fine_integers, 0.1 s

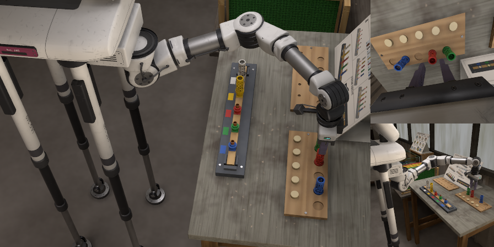R 819 -153 986, -1 0 -100, -2 100 0, 36. Base. Camera 683 -1177 2352, -16 60 -78, 98 18 -7
81903,-15296,98639,327,-31349,-27,3641,0,0,0

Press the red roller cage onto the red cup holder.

81984,-15340,98039,323,-31405,10,3640,0,6,0
